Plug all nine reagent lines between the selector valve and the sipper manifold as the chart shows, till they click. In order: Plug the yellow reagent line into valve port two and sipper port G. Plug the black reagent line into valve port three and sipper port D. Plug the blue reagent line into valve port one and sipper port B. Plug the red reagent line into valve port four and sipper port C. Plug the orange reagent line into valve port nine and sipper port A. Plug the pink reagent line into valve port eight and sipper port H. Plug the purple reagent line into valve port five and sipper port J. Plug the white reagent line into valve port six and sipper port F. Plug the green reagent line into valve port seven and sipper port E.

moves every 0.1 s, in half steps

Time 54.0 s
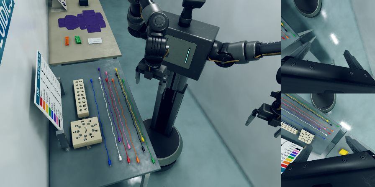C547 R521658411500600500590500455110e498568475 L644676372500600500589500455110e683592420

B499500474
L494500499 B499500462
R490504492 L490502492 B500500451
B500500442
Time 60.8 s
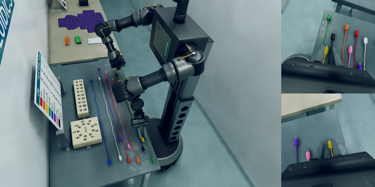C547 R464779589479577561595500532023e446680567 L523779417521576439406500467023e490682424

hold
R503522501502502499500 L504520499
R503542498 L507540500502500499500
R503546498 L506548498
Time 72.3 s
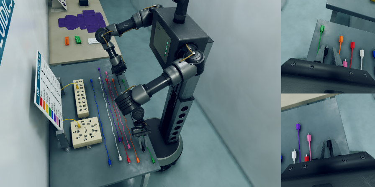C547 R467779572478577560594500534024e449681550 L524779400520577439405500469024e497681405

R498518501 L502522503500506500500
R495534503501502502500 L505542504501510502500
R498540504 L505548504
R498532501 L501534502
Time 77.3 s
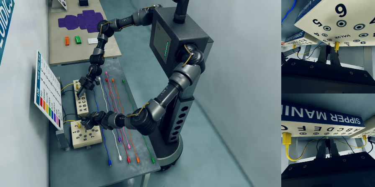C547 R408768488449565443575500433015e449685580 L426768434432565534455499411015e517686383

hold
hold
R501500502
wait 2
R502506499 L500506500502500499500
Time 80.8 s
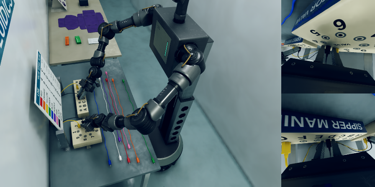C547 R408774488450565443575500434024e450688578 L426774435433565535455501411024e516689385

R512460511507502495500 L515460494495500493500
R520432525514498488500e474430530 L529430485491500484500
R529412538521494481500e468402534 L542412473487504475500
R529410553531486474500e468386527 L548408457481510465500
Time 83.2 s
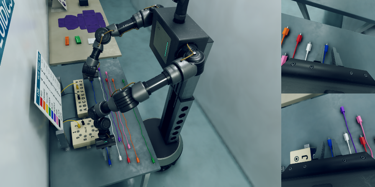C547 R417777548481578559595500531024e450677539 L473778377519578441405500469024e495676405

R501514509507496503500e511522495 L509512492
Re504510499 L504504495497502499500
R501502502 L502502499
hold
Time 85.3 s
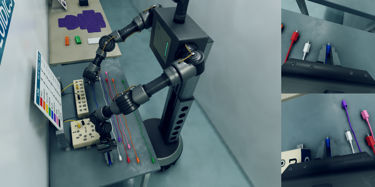C547 R418786548480577560595500532015e455688538 L475786377521577440405500467015e497685409

R490424478473512492500 L477422513526490509500
R487398467464518491500 L469398522535488512500
R479376459456522489500 L457376522541482518500
R473370453454528490500e461380580 L448370524542480519500
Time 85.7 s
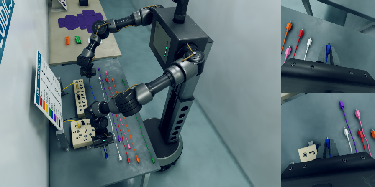C547 R415769543489589544598501522015e444668553 L469768380517589458408499461015e499667393

R465372449454532493500e473384567 L437372522544476521500e526396443
R459376444453536496500e483390553 L430378522542474522500e519404460
R453388442454540497500e493414546 L425388518539470522500e513420476
R450398445457542501500 L422398517538468523500e515446483
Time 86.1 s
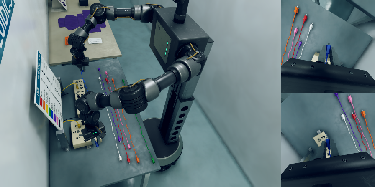C547 R408745532499599516600501499015e440648564 L456745384508599486416499445015e503648384

R449410448459544504500 L421412516534468525500
R450422452460544508500 L421424516530468526500
R453434450461544510500 L423434515528468527500
R455446446462544512500 L425446518527468528500
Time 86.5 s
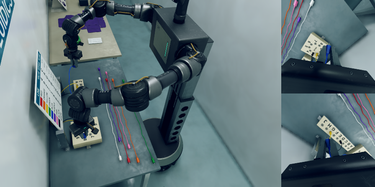C547 R398729522496599490595501470015e440642573 L441729387492599507430500428015e505643382

R463460428463544516500 L423458529526468531500
R474472409465542519500 L423472543524468532500
R492488382469536519500 L428488562520474530500
R507502362475528517500 L435504579518478526500
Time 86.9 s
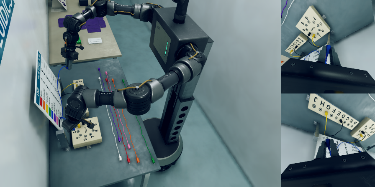C547 R393723506480593471583500444015e440646576 L426723394470594518447500415015e507646380

R521520354480520516500 L448522590514486524500
R533536361481514515500 L459538589513490523500e501548502
R546562376480510516500 L474560586511494524500e511568498
R554582399479506519500 L487580580511496524500
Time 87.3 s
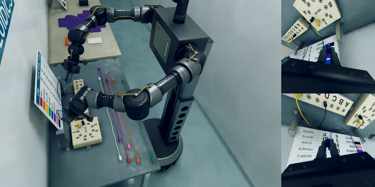C547 R398729479467586462576500435015e441655563 L417729411455586524454500411015e507655381

R560606432478504520500e515598494 L502606562513496525500
R559618462478502520500e520606515 L511618544514498527500
R548618489479500519500e525604529 L516618523514500527500
R537610501481498518500e529596531 L518608512511500524500
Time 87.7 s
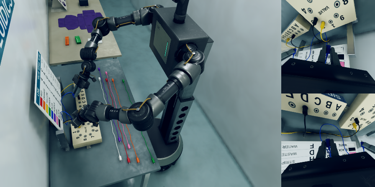C547 R409750469456575451574500433015e444674563 L418750420441575530455500411015e514675380

R525590507484498516500e527578525 L515588504509500520500
R518574509487498514500e523562516 L511572502506500515500
R512554511492500510500 L509554499505500511500
R507538507495500506500 L507538500503500508500
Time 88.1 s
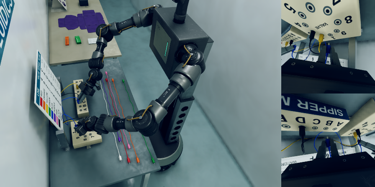C547 R412765471450566444575500434015e449687566 L420764421433567533455500411015e519688381

R505524504496500505500 L504526499503500505500
R504516502 L502514503
L501506502501500502500
hold
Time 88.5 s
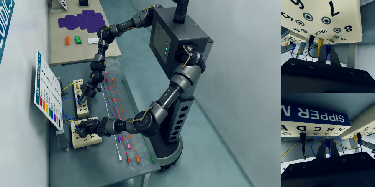C547 R413768471449564443575501433015e450690567 L420768421432565534455500411015e520691382

R500500500
hold
hold
R500506500 L500506500
R500512500497498499500 L500512500500502500500
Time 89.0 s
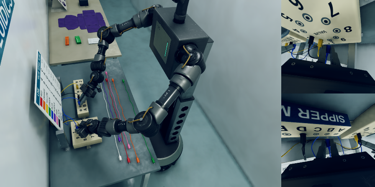C547 R413769471449564443575501434015e450690567 L420769420432565534455500411015e520691382

R500516500 L500518500
R500518500 L500518500
R503520501 L502520499
R503522501 L502522499
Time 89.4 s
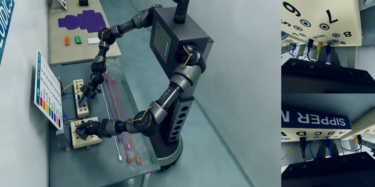C547 R413771471449563441575500434015e452692566 L420771421432564535454500411015e520693384

R500530500 L499530498
R500534500 L499532498
R500536500 L499536498
R500538500 L499538498
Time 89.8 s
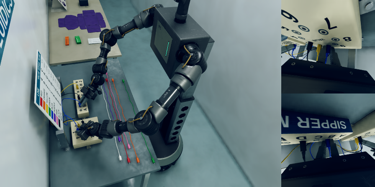C547 R413773471448561441575500434015e453695565 L420773421430563535455499411015e520695386

L499532498
R500530500505500494500 L499528498
R500520500e497494492 L499518498
R500508500 L499508498
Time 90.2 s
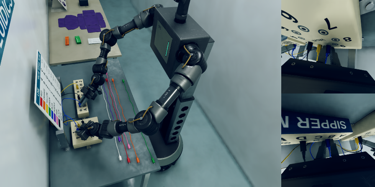C547 R413773471448562441575500433015e453695565 L420773421431563535455500411015e520695386

R500502500 L499502498
R501496502 L501496497
R501494502
hold
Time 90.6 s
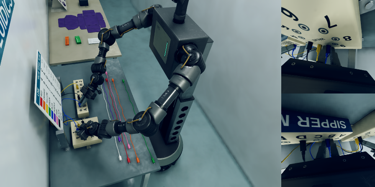C547 R413773471450564442575499434015e452693566 L420773421432565535454501411015e520694385

hold
R501498502 L501498497
R501500502500500500510 L501502497498500501510
R501502502500500500509 L501502497498500501509
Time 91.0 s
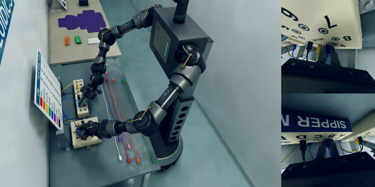C547 R413773471450564442575499434022e452693565 L420773421432564535454500411015e520694385

hold
hold
R498498501 L501498502
R505482507503500498500 L506482498498498497500
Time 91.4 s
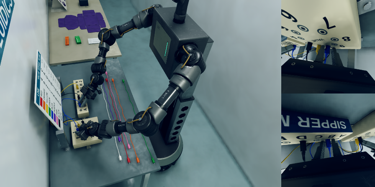C547 R413773471450564442575499434024e452693565 L421773420432565535454500411024e520694385

R511460512507500495500 L515460494497498492500
R523430526514498488500e469438529 L530428484491500484500e505432451
R532412539521496481500e462414533 L547412477487504475500e504406442
R535408558531486474500e461396534 L564408466481512465500
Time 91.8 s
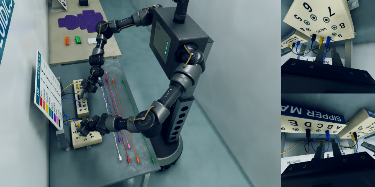C547 R418760477457574448576500435024e447683571 L427760417440574531454500411024e521683377

R537422574537478469500e467396525 L578424461476520458500
R532442585542470469500e473400514 L580442457474524455500
R531460588543468470500 L581462459472526456500
R529478587545466474500 L581478459472526459500
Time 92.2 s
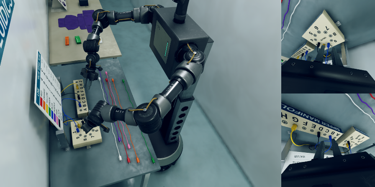C547 R424749493480591464587500451024e442665575 L442749409468592523440499420024e519665372

R527488586546464475500 L581488459470528460500
R531500583547464480500 L584500459468528461500
R532506585548464482500 L584506459465530463500
R534518588549462486500 L586518460463530465500
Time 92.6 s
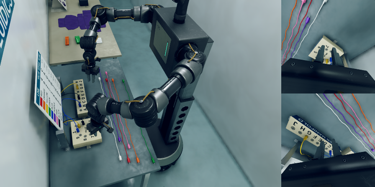C547 R429749509498600491596500473024e441656571 L458749401494600506426500432024e514657374

R534526588548462489500e500482451 L585526461463528467500
R536538592549464490500 L588540459461528468500e466496531
R536546592549464493500e506506438 L590548458461528471500e464498532
R540558594549464498500e508518431 L595558454457528473500e468516534
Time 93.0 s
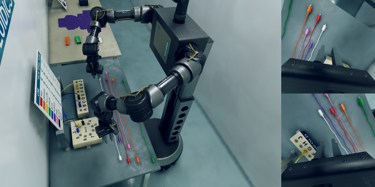C547 R436757527501597523600499498024e441655561 L475757393512597481415500447024e509655379

R541566595549464500500e513534430 L595566454457528476500e472542536
R541572595548466503500e518558434 L596574456458528478500e477560538
R540574589545468505500e524576442 L590574458460526481500
R533566577537472508500e525572449 L577566464465522485500
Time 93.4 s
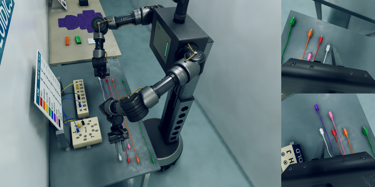C547 R443771544490586550598499520024e444664550 L493771385519586453407500463024e505665385

R529556563529478507500e526568460 L561556472470518489500
R521540544521484505500 L544540479478512493500
R515530533515490504500 L531528486485508496500
R509518520509492503500 L520518491491504497500
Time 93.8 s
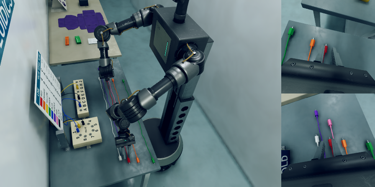C547 R447778553482578560595500530024e448675544 L501778381519578440404500471024e503675391

R506512513507496503500 L511512495
L505506497497502499500
L502502499
hold
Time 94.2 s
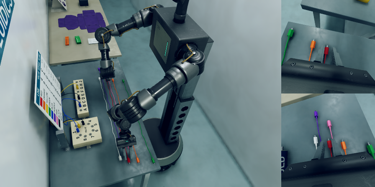C547 R448779554480577561595500531024e449677543 L502779380518577438404500472024e503677392

hold
hold
R500518500 L501516502500496500500
R500534500500502500500 L504534502500494500500
R500540500 L504540502
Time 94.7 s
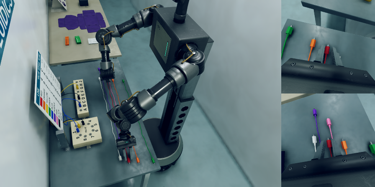C547 R448783554481577561595500530024e450680542 L502783381520577439405500469024e503680393

R500532500 L501532502
R500518500 L500518500
R501508502
L500500500
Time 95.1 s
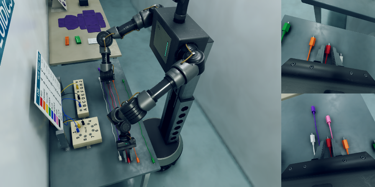C547 R447786554481576562595500530024e452683542 L503787381520577439405500469024e504683395

R501504502498500501477 L498498501500500500477
hold
hold
L500500500
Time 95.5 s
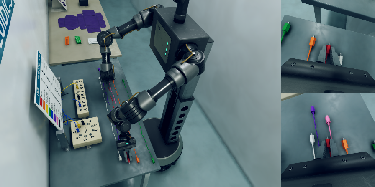C547 R448786554481577561595500530015e452683542 L503787381520577439405500469015e504683395

R497502499
hold
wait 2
R494486495493502497500 L492482506507498503500
R488464489485506496500 L484460511513496505500
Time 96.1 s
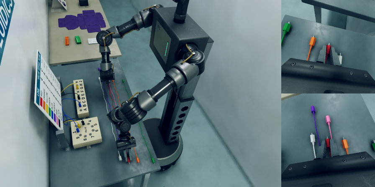C547 R447785553482578560596500530015e451682542 L502785381519578441405500469015e504682394

R475426481474512494500 L469424519526490509500
R466400472464516491500e447378585 L458400524535486512500
R453378464457522491500 L442378528540484516500e533378421
R444376458455524492500 L434378531540482516500e536388436
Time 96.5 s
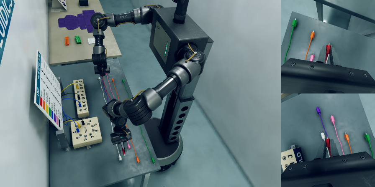C547 R440766547492591541598500518015e442662557 L493765386516591461408499461015e508664381

R431378453457530493500 L421378530541478518500e536402451
R419386449458532495500 L412386527540474519500e533420460
R408394447457536498500 L401394522538472520500e528434473
R401402444458538502500 L397404520535470522500e519448485
